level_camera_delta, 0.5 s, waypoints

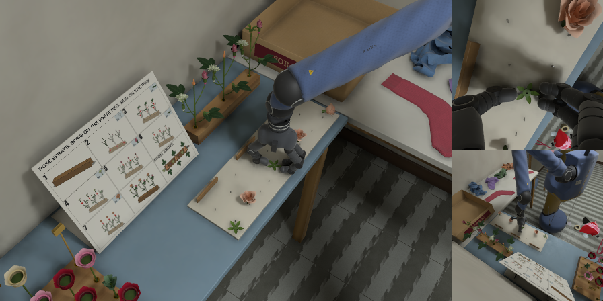R 142 1169 867, 1 100 -2, 96 -2 -28, 36, tips 0 -30 158, 15 29 160, -15 29 160. Base. Camera 1183, 0 78 62, 100 0 0

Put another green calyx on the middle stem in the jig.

R500497501500500500488t500506500i500492500m500491500 B500500500
